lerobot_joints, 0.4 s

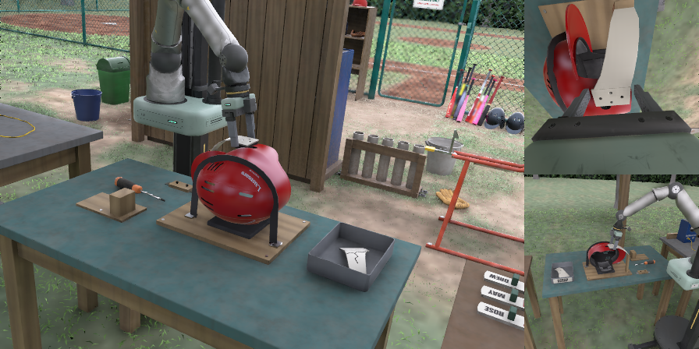R joints -41 41 24 88 -14 44 -23, 352 534 241, 0 21 -98, -100 0 0, 82. Torso joints 538. Base. Camera 1495 1186 656, -83 -42 -37, -48 87 8
{"j1.pos": -40.9, "j2.pos": 40.7, "j3.pos": 24.4, "j4.pos": 87.9, "j5.pos": -13.6, "j6.pos": 43.9, "j7.pos": -22.7, "grip.pos": 74, "t1.pos": 538.0, "forward.pos": 0.0, "left.pos": 0.0, "turn_left.pos": 0.0}

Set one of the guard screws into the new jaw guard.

{"j1.pos": -40.4, "j2.pos": 39.1, "j3.pos": 25.0, "j4.pos": 88.0, "j5.pos": -13.3, "j6.pos": 45.6, "j7.pos": -23.3, "grip.pos": 74, "t1.pos": 538.1, "forward.pos": 0.0, "left.pos": 0.1, "turn_left.pos": 0.0}
